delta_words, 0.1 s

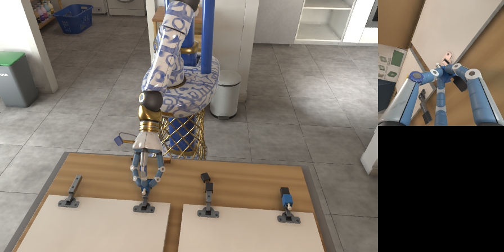R -131 659 559, -5 66 -75, 5 76 65, 12, tips 0 -4 145, 16 9 146, -18 10 146. Base. Camera 1549, 0 62 78, 100 0 0

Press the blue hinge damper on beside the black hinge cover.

R left 1 down 6 near 1 tipnear 2 close 12t500501499i483497492m517497492 B500500500
